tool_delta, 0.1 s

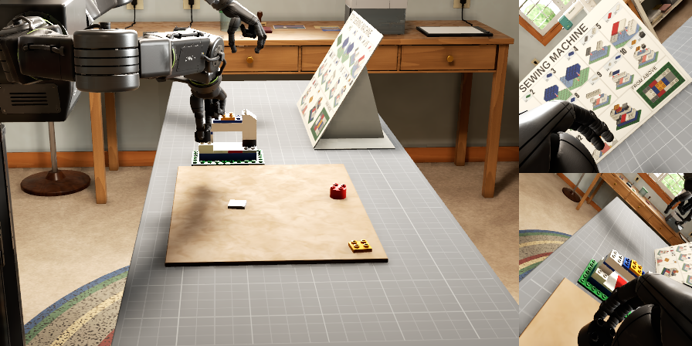R -112 444 1553, 0 100 -1, 6 1 100, 24, tips 13 19 104, 20 56 105, 4 56 105, -8 34 48, -18 34 43. L -33 362 2009, 0 100 0, -100 0 -6, 44, tips 13 -11 104, 20 -67 105, 5 -67 105, -9 -34 55, -18 -32 50. Base. Camera 565, 0 32 95, 100 0 0

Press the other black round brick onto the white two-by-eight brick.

R507578484499500495485t503526491i498486496m500487495r500500500l500500500 L500500500500500500501t500500500i500500500m500500500r500500500l500500499
